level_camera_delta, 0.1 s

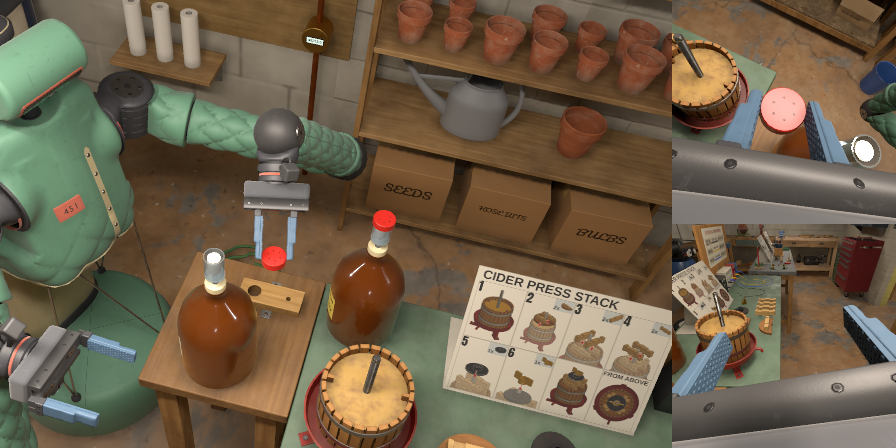R -234 893 430, 97 8 -23, -20 -24 -95, 110. L -13 893 691, 3 62 -78, -100 0 -4, 42. Camera 1294, 8 76 65, 99 -11 0

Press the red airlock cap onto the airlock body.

R500500500500500500500 L498493500500500500490
